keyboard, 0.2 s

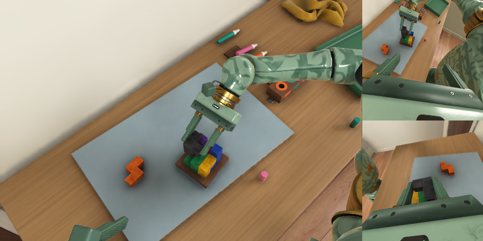R 24 706 359, -53 55 -65, -77 0 63, 48. L -56 501 81, 51 67 54, 79 -11 -60, 110. Base. Camera 848, -1 86 52, 100 2 0

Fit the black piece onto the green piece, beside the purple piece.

R> d1 f5 s1 k1 j2 x2
